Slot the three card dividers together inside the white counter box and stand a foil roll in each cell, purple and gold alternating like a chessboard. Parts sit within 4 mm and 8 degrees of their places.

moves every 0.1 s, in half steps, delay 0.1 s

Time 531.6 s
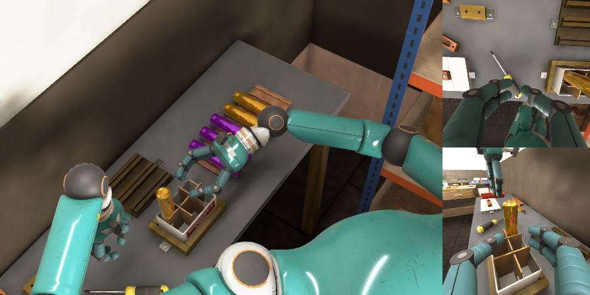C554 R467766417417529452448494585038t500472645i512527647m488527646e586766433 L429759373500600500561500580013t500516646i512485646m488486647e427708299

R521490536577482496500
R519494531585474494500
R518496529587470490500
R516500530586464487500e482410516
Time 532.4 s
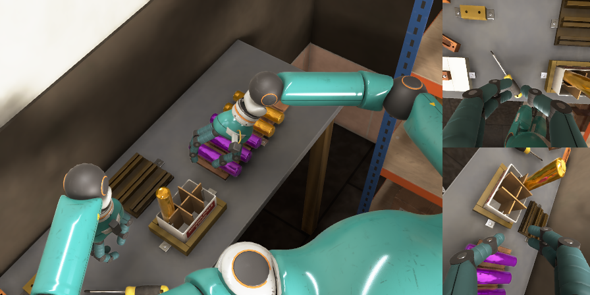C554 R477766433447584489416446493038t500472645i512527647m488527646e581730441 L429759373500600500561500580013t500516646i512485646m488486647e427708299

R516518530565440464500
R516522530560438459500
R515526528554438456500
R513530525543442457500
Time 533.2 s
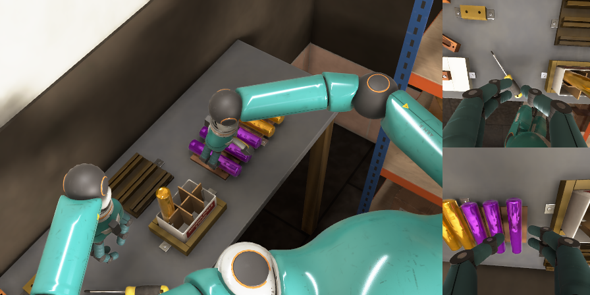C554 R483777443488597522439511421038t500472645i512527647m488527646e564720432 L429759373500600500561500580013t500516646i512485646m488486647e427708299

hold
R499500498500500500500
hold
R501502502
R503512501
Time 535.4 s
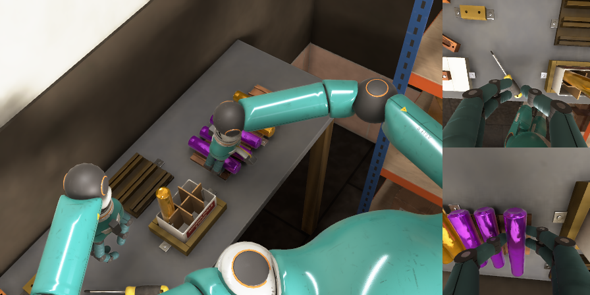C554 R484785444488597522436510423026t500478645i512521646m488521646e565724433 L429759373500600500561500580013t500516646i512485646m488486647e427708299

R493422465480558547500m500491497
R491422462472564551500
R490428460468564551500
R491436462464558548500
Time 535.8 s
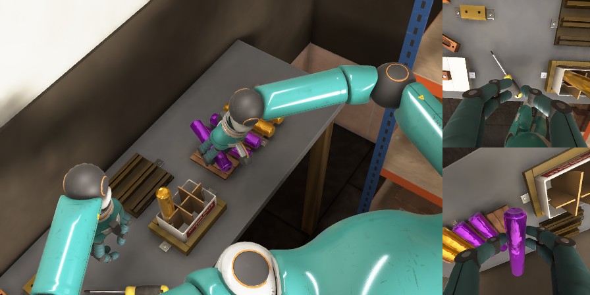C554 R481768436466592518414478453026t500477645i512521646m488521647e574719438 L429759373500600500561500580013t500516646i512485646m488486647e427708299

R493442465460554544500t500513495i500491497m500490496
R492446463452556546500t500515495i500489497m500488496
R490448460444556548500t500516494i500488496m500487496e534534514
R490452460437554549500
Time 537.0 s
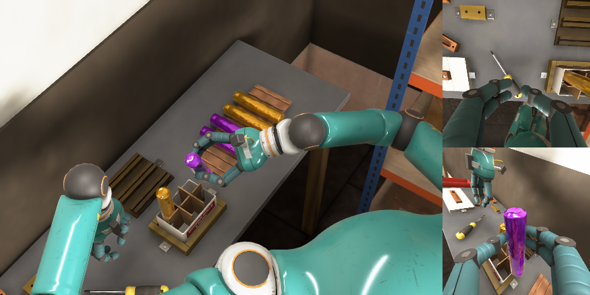C554 R474742409407536497486472595026t500478645i512521646m488521646e587760436 L429759373500600500561500580013t500516646i512485646m488486647e427708299

R466510443459506517500t500513495i500490497m500489496
R466514461476504510500t500511497i500492498m500491498
R471512484
R485510497
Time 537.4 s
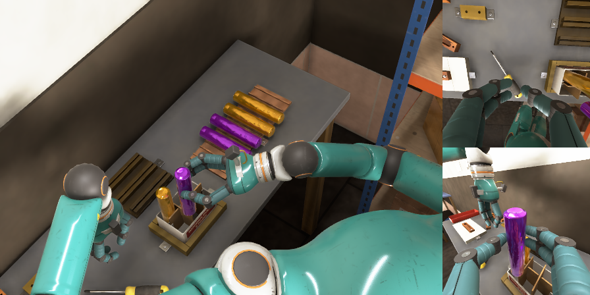C554 R467744399403522494493500600026t500478645i512521646m488521646e580775424 L429759373500600500561500580013t500516646i512485646m488486647e427708299

Rt500511496m500491497
R500502500
hold
hold
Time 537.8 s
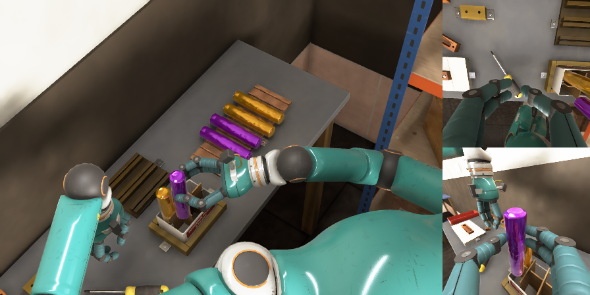C554 R465745398403522494493500600026t500478645i512521646m488521647e579775423 L429759373500600500561500580013t500516646i512485646m488486647e427708299

R494508501500498496500
R485520501501498493500
R485530501502500495500
R488538499500500496500
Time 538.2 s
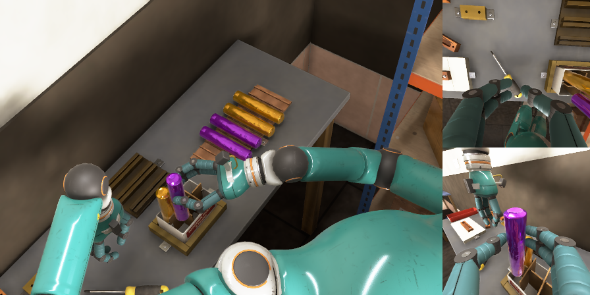C554 R463748398404525493493499600026t500478645i512521646m488521647e578775423 L429759373500600500561500580013t500516646i512485646m488486647e427708299

R495550498501500497500
R499560498e521526489
R500568500
R501568502
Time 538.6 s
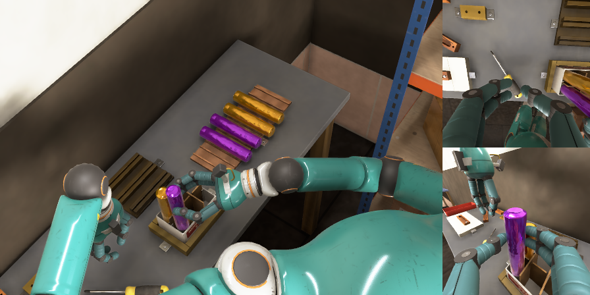C554 R462760398404527493493499600026t500478645i512521646m488521647e580779421 L429759373500600500561500580013t500516646i512485646m488486647e427708299

R502552499
R500532500t500508497i500494498m500493498
R500514500t500503499i500498499m500498499
R500504500t500499500i500501500m500501500
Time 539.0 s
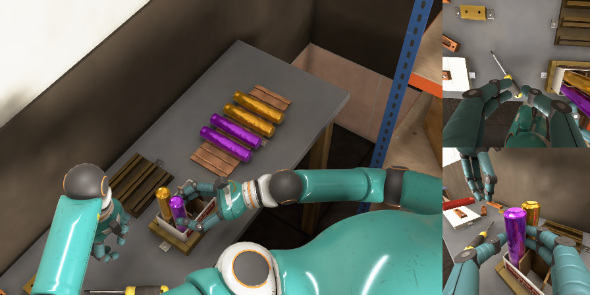C554 R462770398404526493493499600026t500477645i512521646m488521647e584785418 L429759373500600500561500580013t500516646i512485646m488486647e427708299

Rt500498500i500502500m500502500
Rt500497500i500503500m500503500
Rt500497500i500504500m500503500
Rm500504500
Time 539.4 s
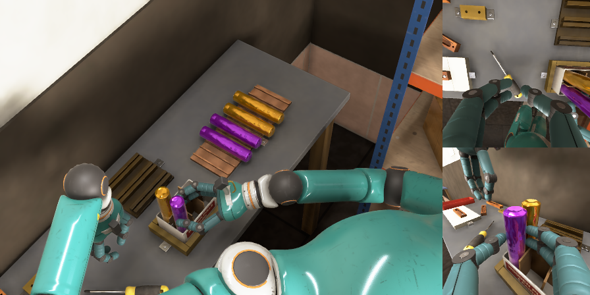C554 R462770398404527493493499600032t500475645i512524646m488524647e584785417 L429759373500600500561500580013t500516646i512485646m488486647e427708299

hold
Rt500499500
hold
hold
R513498500
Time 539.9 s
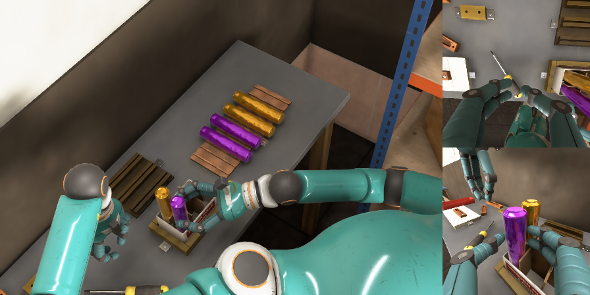C554 R462770398404527493493499600037t500472645i512527646m488527647e584785417 L429759373500600500561500580013t500516646i512485646m488486647e427708299

R529496503
R541490513504498498500
R548484522513496495500e539474540
R547476538535492486500e533430571
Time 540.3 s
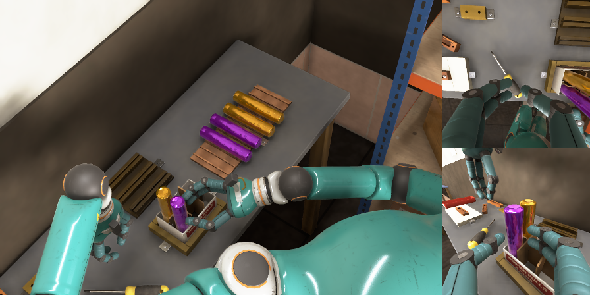C554 R470768401404529493491495599037t500472645i512527646m488527647e591783422 L429759373500600500561500580013t500516646i512485646m488486647e427708299

R540470554558486476500e522386590
R527468560568480471500e512360587
R519472558572476469500e501350572
R515476553573468466500e496350552
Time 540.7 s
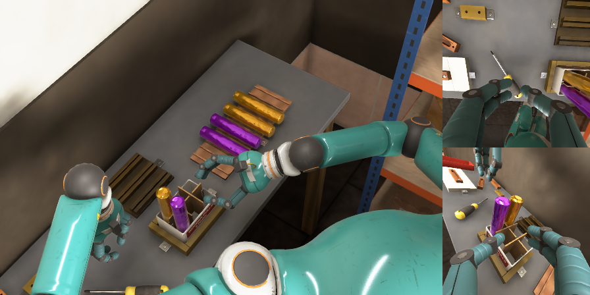C554 R477762413413549499473453584037t500472645i512527646m488527647e594755440 L429759373500600500561500580013t500516646i512485646m488486647e427708299

R513482550573464462500
R512486548571458458500
R512494548566454458500
R513498550564450458500
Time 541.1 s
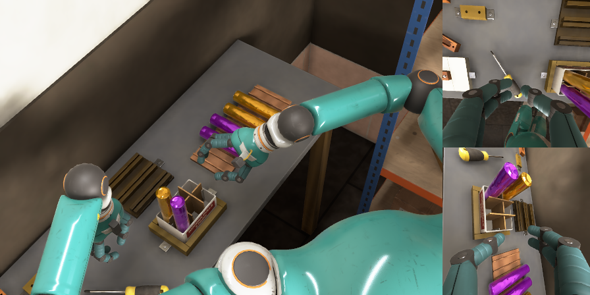C554 R480759424430571507436433538037t500472645i512527646m488527647e591727444 L429759373500600500561500580013t500516646i512485646m488486647e427708299

R513504550560446455500
R512508548554442453500
R511516546549440452500
R510522549543438453500
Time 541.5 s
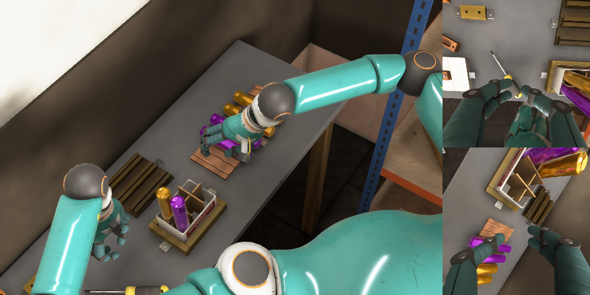C554 R483760433450586514413451488037t500472645i512527646m488527647e586716442 L429759373500600500561500580013t500516646i512485646m488486647e427708299

R511526551536438452500
R515536558533436451500
R516544561527436452500
R515548555519444458500
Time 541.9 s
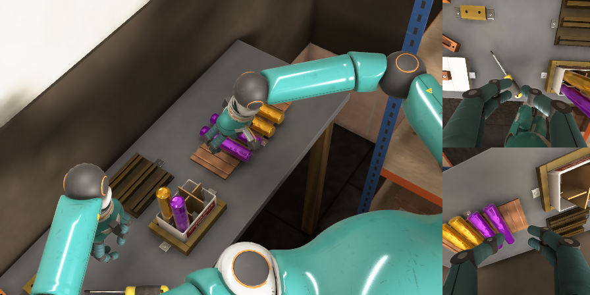C554 R487767445475595519421492439037t500472645i512527646m488527647e576712438 L429759373500600500561500580013t500516646i512485646m488486647e427708299

R512546544513458468500
R510540527509476482500
R504530512
R501516502
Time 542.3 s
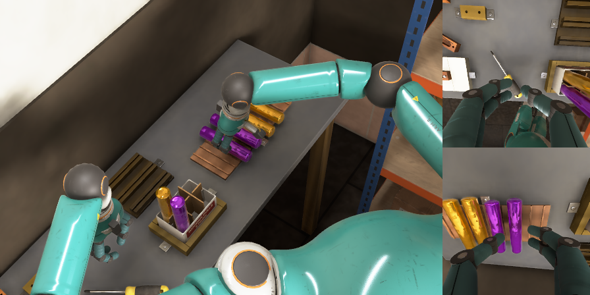C554 R490776454489597522440511421037t500472645i512527646m488527647e570716435 L429759373500600500561500580013t500516646i512485646m488486647e427708299

R500506500500500500500
R500500500
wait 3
R497514504
R494530510500502500500
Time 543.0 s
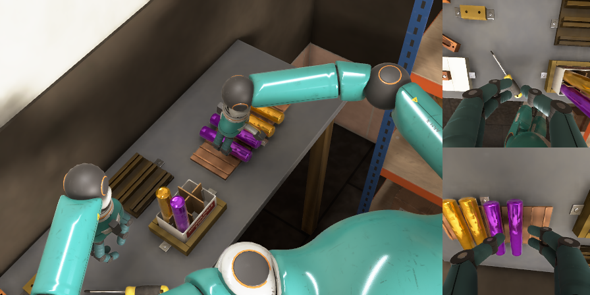C554 R490778454489597522440511421037t500472645i512527646m488527647e570717435 L429759373500600500561500580013t500516646i512485646m488486647e427708299

R494546514
R496554514
R497548508501500502500e497522499
R501536506t500503500i500496500m500496500
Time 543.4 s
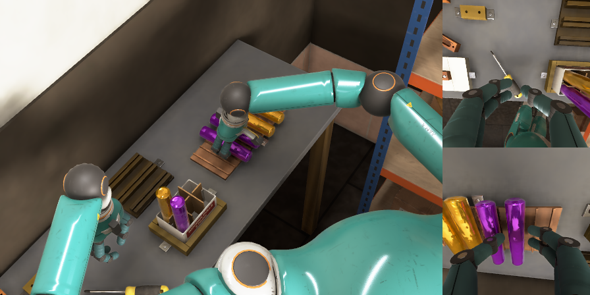C554 R488787456489597522439511421037t500472645i512527646m488527647e568723435 L429759373500600500561500580013t500516646i512485646m488486647e427708299

R502520504t500504500m500495500
R505518504m500495500
Rt500504500i500497501m500495500
Rt500499500m500495500
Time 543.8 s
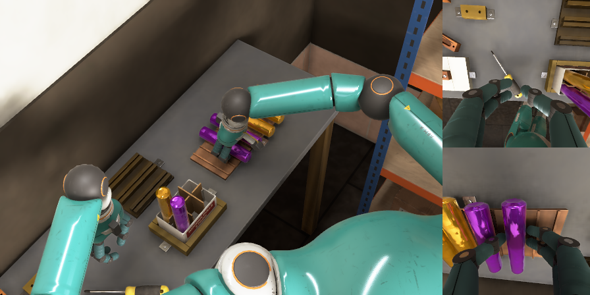C554 R488790456488597522439510421031t500475645i512525645m488523647e568724435 L429759373500600500561500580013t500516646i512485646m488486647e427708299

Rm500495500
Rt500503499i500500501m500497499
R505514506t500512497i500496500m500494498
R505506506t500518494i500491498m500490496
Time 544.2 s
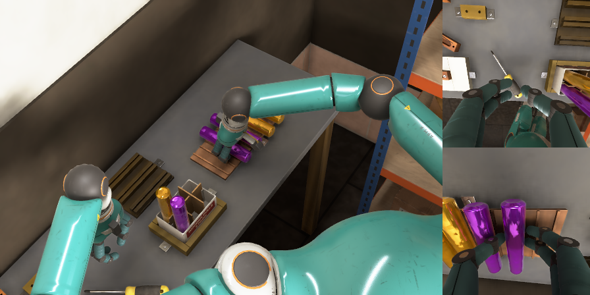C554 R488790456488597522439510421031t500474645i512524645m488520647e568724435 L429759373500600500561500580013t500516646i512485646m488486647e427708299

R505498504t500518494i500489498m500487495
R503496501i500490498m500484494
Rt500512496i500492499m500485495
Rt500509497i500494499m500488496
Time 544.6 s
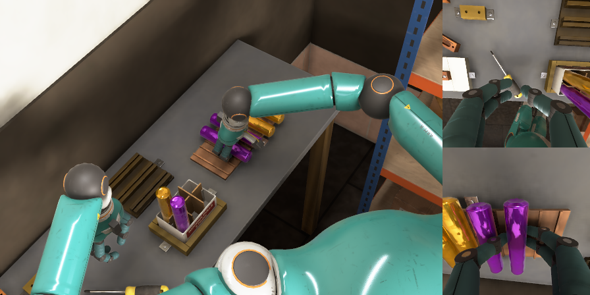C554 R488790457489597522439511421026t500479644i512523645m488522647e568724435 L429759373500600500561500580013t500516646i512485646m488486647e427708299

hold
R500498500t500510497
R499484498
R495468496
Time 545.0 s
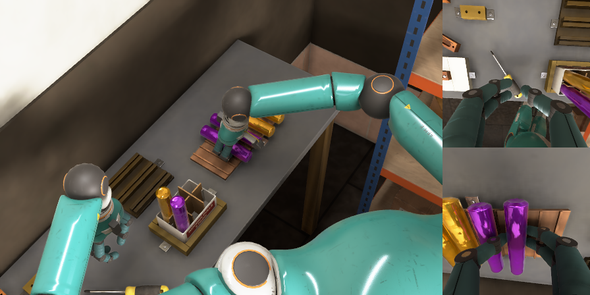C554 R489790457489597523439511422026t500478645i512523646m488521647e568724435 L429759373500600500561500580013t500516646i512485646m488486647e427708299

R490442485
R483422473498504501500
R480414461490516512500t500512496i500493498m500487496e499452494 L500500500
R476416454480530526500t500514495i500492497m500486495
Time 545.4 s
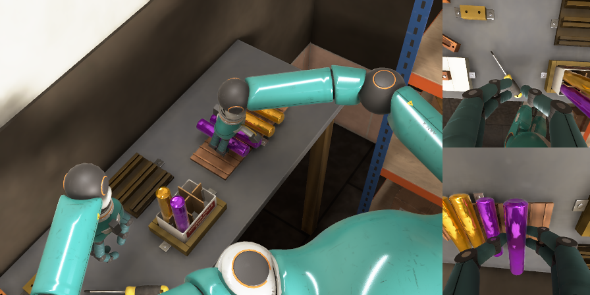C554 R487778454489597522438511422026t500478645i512522646m488521647e567718434 L429759373500600500561500580013t500516646i512485646m488486647e427708299

R479428457469544536500t500515494i500490497m500484494
R482440462459554542500m500484495
R484452465448560543500i500491498
R484458465441562542500t500515495e551526528
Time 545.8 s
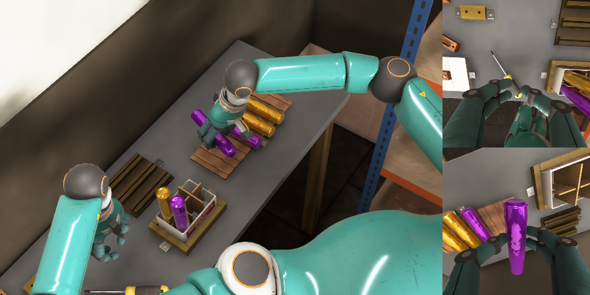C554 R481762444469595508419478446026t500478645i512522645m488521646e573713436 L429759373500600500561500580013t500516646i512485646m488486647e427708299

R484464465434560537500e549536524
R485468467429556533500e547544520
R483472468425550528500e542552516
R483476468420546524500e533558512
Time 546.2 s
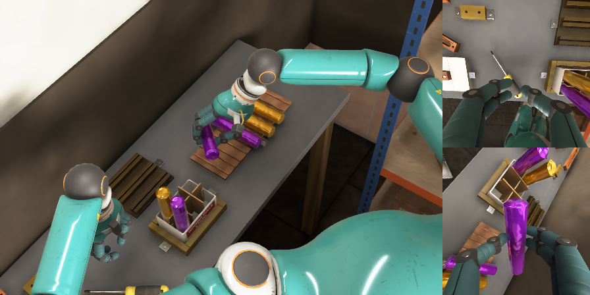C554 R477752435439577483421440513026t500478645i512522645m488521647e586724443 L429759373500600500561500580013t500516646i512485646m488486647e427708299

R483480468415542520500e526568507
R483484464414536516500e519572501
R478486458415528511500e508570494
R472488451421520508500e496568488
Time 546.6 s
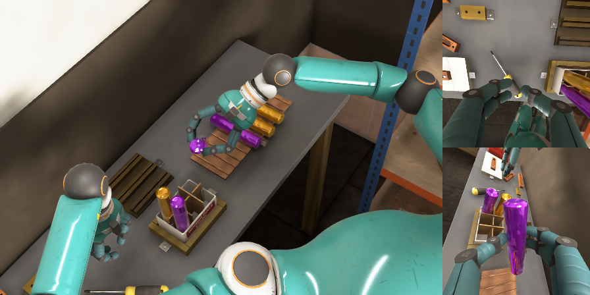C554 R473748428423553464438453563026t500478645i512522645m488521647e590734443 L429759373500600500561500580013t500516646i512485646m488486647e427708299

R467492450426514505500
R464498449434510503500
R467502463460506501500t500510497i500495499m500489497
R474508477485502501500
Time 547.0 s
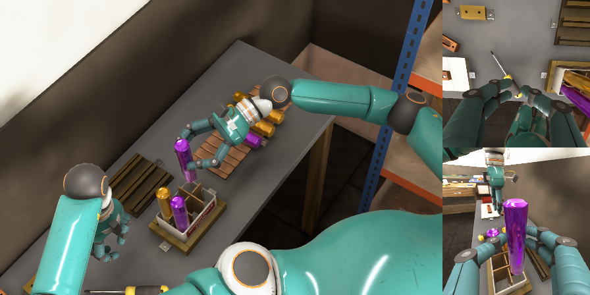C554 R466745417417526452449494586026t500478645i512522645m488521647e587749440 L429759373500600500561500580013t500516646i512485646m488486647e427708299

R485508490
R496504497i500494498
hold
hold
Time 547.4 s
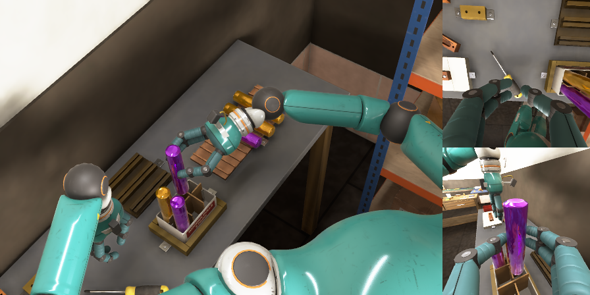C554 R462747414416522451449500586026t500478645i512522646m488521647e584751438 L429759373500600500561500580013t500516646i512485646m488486647e427708299

R492504497504498498500
R486512496506498495500
R488522495
R495534498
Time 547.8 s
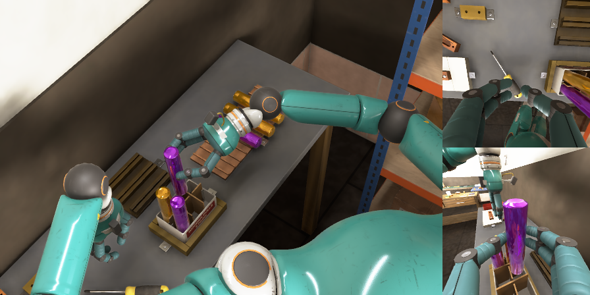C554 R461748414417525450449499586026t500478645i512522645m488521647e582750438 L429759373500600500561500580013t500516646i512485646m488486647e427708299

R499552498
R499562498e503534489
R500566500
R500560500
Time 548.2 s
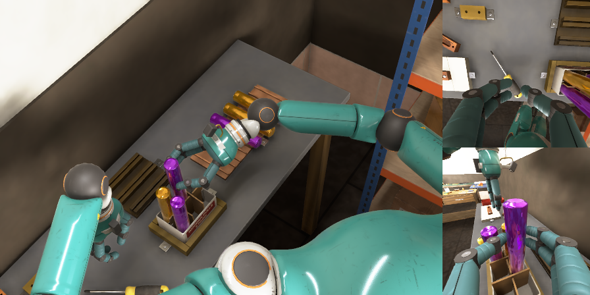C554 R460758413417526451449499586026t500478645i512522645m488521647e582756436 L429759373500600500561500580013t500516646i512485646m488486647e427708299

R502544499502500499500
R502526499t500508498i500496499m500491497
R500512500t500503499i500499499m500497499
Rt500499500i500501500m500501500
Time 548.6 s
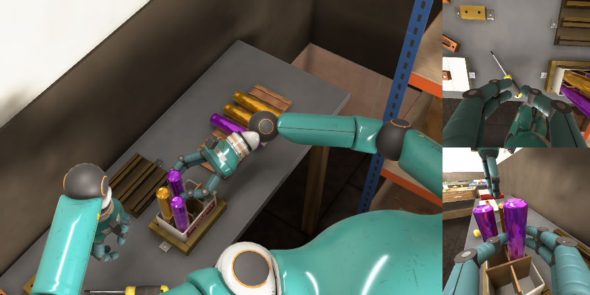C554 R460768413417526451449498586026t500478645i512522645m488521647e582762433 L429759373500600500561500580013t500516646i512485646m488486647e427708299

Rt500498500i500502500m500502500
Rt500497500i500503500m500503500
Rt500497500i500503500m500503500
Rm500504500
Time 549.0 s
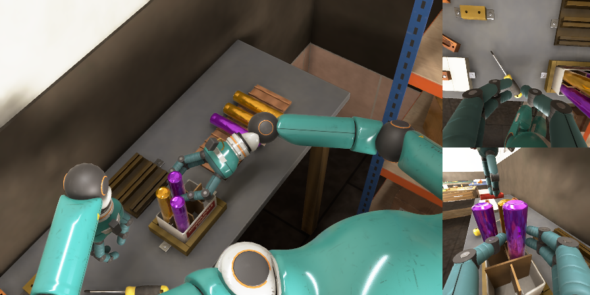C554 R460769413417526451449498586031t500475645i512524645m488523647e582762433 L429759373500600500561500580013t500516646i512485646m488486647e427708299

Rt500498500i500501501
hold
Ri500501501
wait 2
R513498507
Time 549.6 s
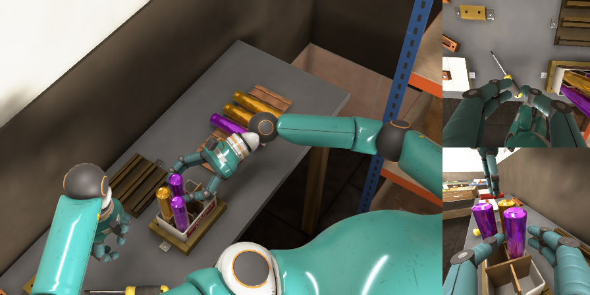C554 R460769413417526451449498586037t500472645i512527647m488527647e582762433 L429759373500600500561500580013t500516646i512485646m488486647e427708299

R528496519
R549494542
R567496562504498500500
R573500583522494502500e557484522
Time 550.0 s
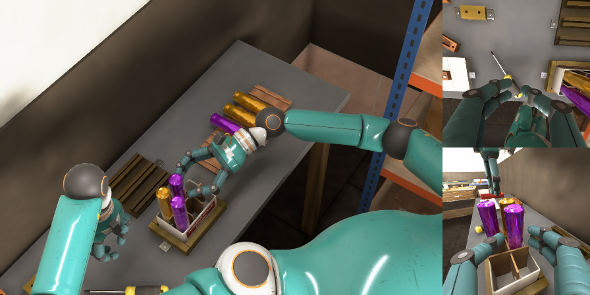C554 R466768418417526451449498586037t500472645i512527647m488527647e588762435 L429759373500600500561500580013t500516646i512485646m488486647e427708299

R569502592540490504500
R557502583553486502500
R548504570564482500500
R544500567574472499500
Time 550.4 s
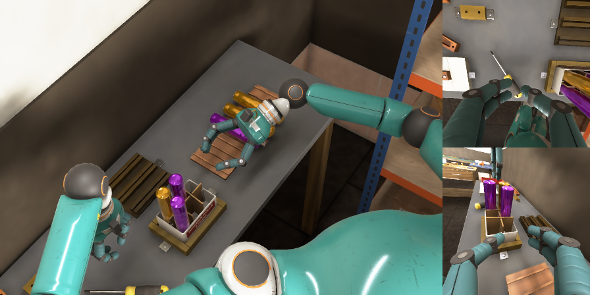C554 R481768436420538454444475579037t500472645i512527647m488527647e598757440 L429759373500600500561500580013t500516646i512485646m488486647e427708299

R544502572582464497500
R545502573586456496500
R547504572582450493500e496438514
R545502573579444490500e489438510
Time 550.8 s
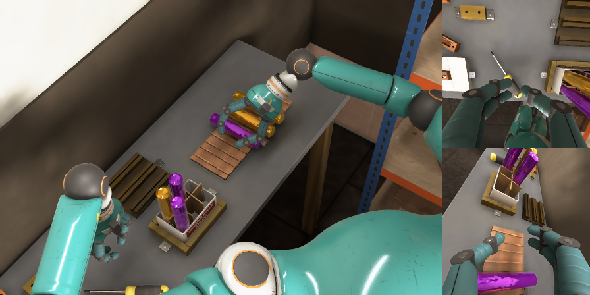C554 R492769451431563465428440535037t500472645i512527647m488527647e599746443 L429759373500600500561500580013t500516646i512485646m488486647e427708299

R545502573575440488500e485444506
R544502570567440485500
R544502567558444481500
R547508572551446480500
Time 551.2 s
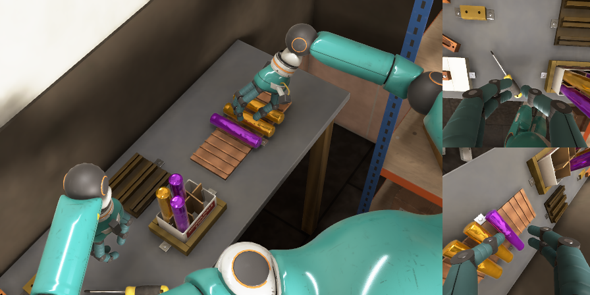C554 R502770468449584481423445468037t500472645i512527647m488527647e597734445 L429759373500600500561500580013t500516646i512485646m488486647e427708299

R550510578544448481500
R544518567532458483500
R532522549520470487500
R516526526511484494500
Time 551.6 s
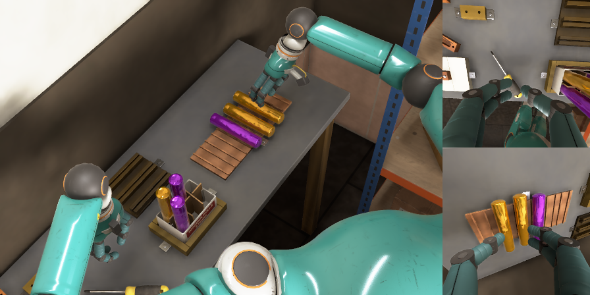C554 R514773485467594494438474426037t500472645i512527647m488527647e592729444 L429759373500600500561500580013t500516646i512485646m488486647e427708299

R504524507504496498500
R500518500
hold
hold
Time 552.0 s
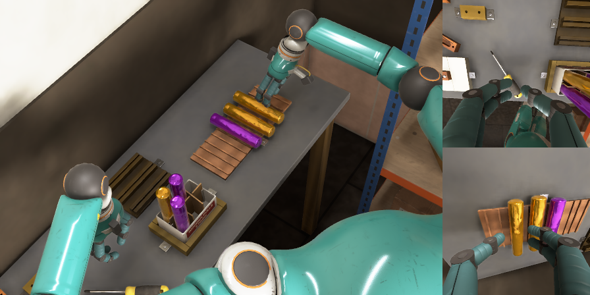C554 R515777487469595496441477422037t500472645i512527647m488527647e591730444 L429759373500600500561500580013t500516646i512485646m488486647e427708299

hold
R497512499
R496524497
R496538493500502500500
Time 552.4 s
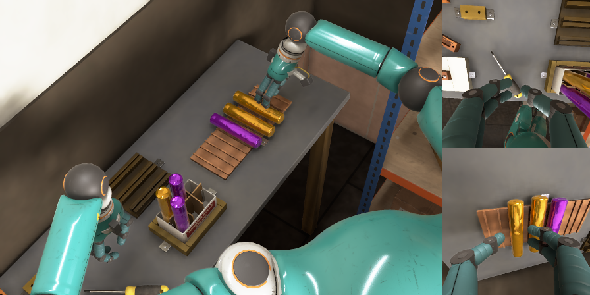C554 R515779487469595496441477422037t500472645i512527647m488527647e591731444 L429759373500600500561500580013t500516646i512485646m488486647e427708299

R495544491
R495538494
R495528496t500504500i500496500m500495499
R495518496t500505500i500495500m500494499
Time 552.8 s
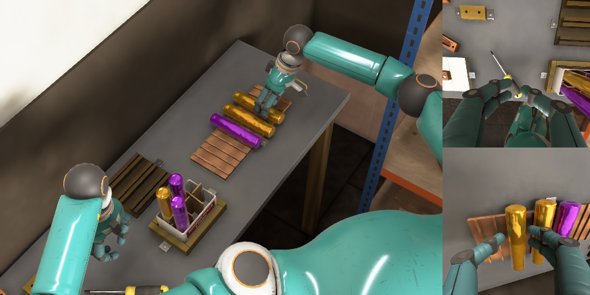C554 R514787485469595496440478423037t500472645i512527647m488527647e591736444 L429759373500600500561500580013t500516646i512485646m488486647e427708299

R498510496i500495500m500494500
Rt500505500i500495500m500495500
Rt500501500i500499500m500499500
Rt500507498i500495498m500496498
Rt500513496i500490497m500491497
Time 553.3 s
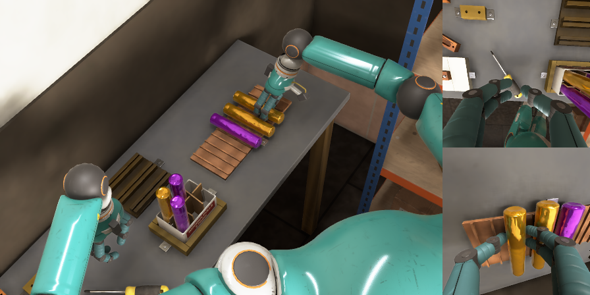C554 R513789485469595496440478423028t500477646i512523647m488522647e591737443 L429759373500600500561500580013t500516646i512485646m488486647e427708299

R500498500t500517493i500487495m500487495
R501488502i500487496m500488496
R502474504t500517494i500486496m500487496e504478503
R501456497
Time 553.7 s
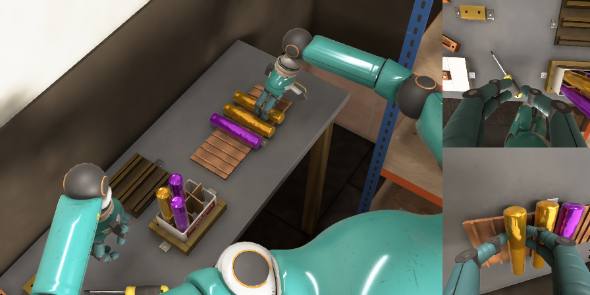C554 R513788485469595496440478423026t500478645i512522646m488521646e591737443 L429759373500600500561500580013t500516646i512485646m488486647e427708299

R493442483501502502500
R480432458497512506500
R471428436491522509500
R470436430487530514500
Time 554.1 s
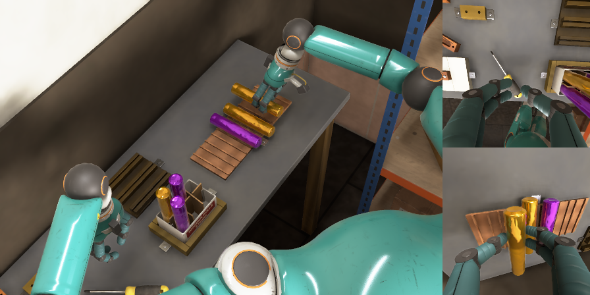C554 R511774479466594497436475427025t500478645i512521646m488521646e595729445 L429759373500600500561500580013t500516646i512485646m488486647e427708299

R470446434482540516500
R472452438471552522500e533498503
R473454440463562529500e540506504
R474458437455568530500e542516503
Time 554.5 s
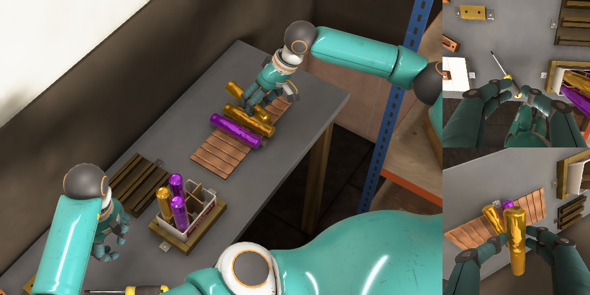C554 R505764466455589496423458451025t500478645i512521646m488521646e600728445 L429759373500600500561500580013t500516646i512485646m488486647e427708299

R473460435449568531500e539522502
R473462435444566532500e534524500
R472466433440562532500
R470468430435558532500
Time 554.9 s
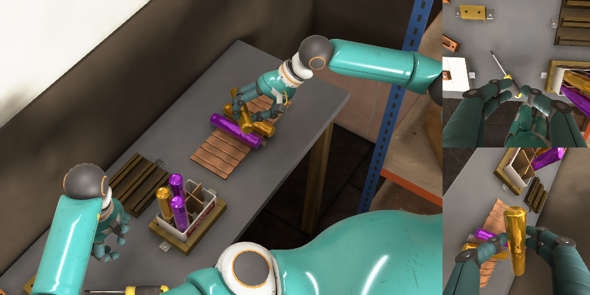C554 R498755452433574494426434511025t500478645i512521646m488521646e608732446 L429759373500600500561500580013t500516646i512485646m488486647e427708299

R470472430431552532500
R469476428427548529500
R468480426427544529500
R468484426431536527500
